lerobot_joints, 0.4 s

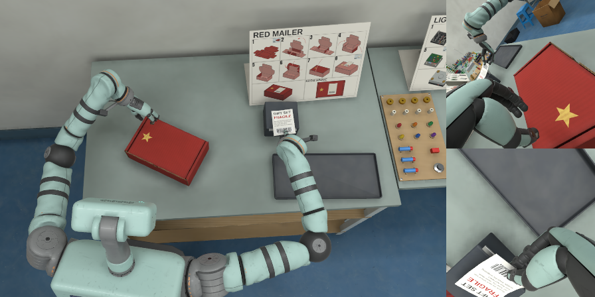R joints 59 87 -28 97 106 -84 -138, 649 -412 104, 90 14 -42, -42 -6 -91, 0, tips 12 31 104, 18 37 104, 3 41 104. L joints 89 35 -25 73 132 -121 -5, 616 68 141, 0 -3 -100, 13 99 -3, 27, tips 13 -20 104, 18 -59 105, 4 -59 105. Torso joints 89. Base. Camera 70 -272 1395, 36 5 -93, 15 -99 1
{"right_j1.pos": 59.2, "right_j2.pos": 86.7, "right_j3.pos": -28.2, "right_j4.pos": 97.0, "right_j5.pos": 106.4, "right_j6.pos": -83.6, "right_j7.pos": -138.3, "right_grip.pos": 0, "right_thumb_x.pos": 11.9, "right_thumb_y.pos": 30.9, "right_thumb_z.pos": 103.9, "right_index_x.pos": 18.3, "right_index_y.pos": 37.3, "right_index_z.pos": 103.7, "right_middle_x.pos": 3.1, "right_middle_y.pos": 41.3, "right_middle_z.pos": 103.9, "left_j1.pos": 88.9, "left_j2.pos": 35.1, "left_j3.pos": -24.6, "left_j4.pos": 72.6, "left_j5.pos": 132.2, "left_j6.pos": -121.4, "left_j7.pos": -5.0, "left_grip.pos": 33, "left_thumb_x.pos": 12.8, "left_thumb_y.pos": -19.9, "left_thumb_z.pos": 104.0, "left_index_x.pos": 17.6, "left_index_y.pos": -59.0, "left_index_z.pos": 105.1, "left_middle_x.pos": 3.6, "left_middle_y.pos": -59.3, "left_middle_z.pos": 105.0, "t1.pos": 88.8, "forward.pos": 0.0, "left.pos": 0.0, "turn_left.pos": 0.0}

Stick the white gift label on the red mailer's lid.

{"right_j1.pos": 65.0, "right_j2.pos": 91.5, "right_j3.pos": -28.2, "right_j4.pos": 104.4, "right_j5.pos": 112.5, "right_j6.pos": -90.7, "right_j7.pos": -127.1, "right_grip.pos": 0, "right_thumb_x.pos": 14.4, "right_thumb_y.pos": 46.8, "right_thumb_z.pos": 97.6, "right_index_x.pos": 16.3, "right_index_y.pos": 32.4, "right_index_z.pos": 101.8, "right_middle_x.pos": 3.5, "right_middle_y.pos": 38.6, "right_middle_z.pos": 102.8, "left_j1.pos": 88.9, "left_j2.pos": 35.1, "left_j3.pos": -24.6, "left_j4.pos": 72.5, "left_j5.pos": 132.1, "left_j6.pos": -121.4, "left_j7.pos": -5.1, "left_grip.pos": 34, "left_thumb_x.pos": 12.9, "left_thumb_y.pos": -19.5, "left_thumb_z.pos": 104.1, "left_index_x.pos": 17.6, "left_index_y.pos": -59.2, "left_index_z.pos": 105.1, "left_middle_x.pos": 3.6, "left_middle_y.pos": -59.5, "left_middle_z.pos": 105.0, "t1.pos": 88.8, "forward.pos": 0.0, "left.pos": 0.0, "turn_left.pos": 0.0}
